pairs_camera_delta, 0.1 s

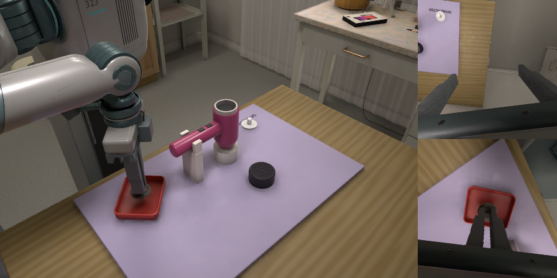R -143 92 691, 3 77 63, 0 -63 78, 11. L 370 -335 741, 3 77 63, 57 -53 63, 128. Camera 568, -3 -77 -63

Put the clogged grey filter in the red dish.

R: position x=+0 y=+17 z=+14 grip=-11 | L: position x=+0 y=+0 z=+0 rotation rx=-0.1 ry=+0.0 rz=+0.0
